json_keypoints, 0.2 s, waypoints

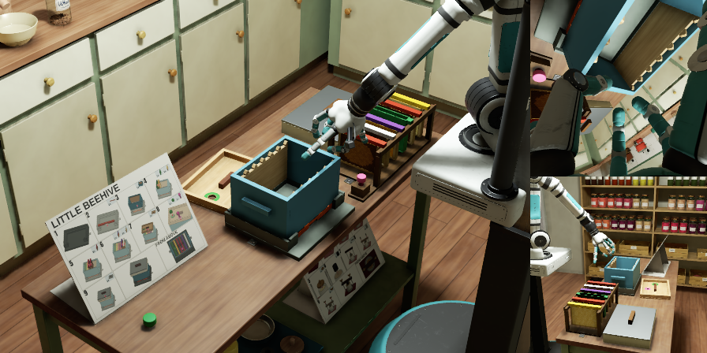R 415 222 237, 55 4 -84, 81 -28 52, 38, tips 0 -27 147, 112 -37 129, 16 21 146, -16 22 147, -113 -37 129. Base. Camera -604 1850 1488, 49 -65 -58, -80 -60 0
{"arm": {"points": [348.9, 217.8, 337.6, 391.3, 230.7, 222.3, 438.1, 214.2, 252.3], "thumb": [0.0, -26.9, 146.7], "index": [112.3, -36.5, 129.3], "middle": [16.0, 21.4, 146.4], "ring": [-15.9, 22.1, 146.5], "little": [-112.9, -36.8, 129.1]}, "base": [0.0, 0.0, 0.000]}

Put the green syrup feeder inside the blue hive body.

{"arm": {"points": [374.4, 173.7, 337.2, 415.4, 192.2, 222.3, 460.2, 167.0, 248.7], "thumb": [0.0, -27.7, 146.2], "index": [112.3, -36.6, 129.2], "middle": [16.0, 21.3, 146.4], "ring": [-15.7, 22.3, 146.7], "little": [-113.2, -36.3, 128.7]}}
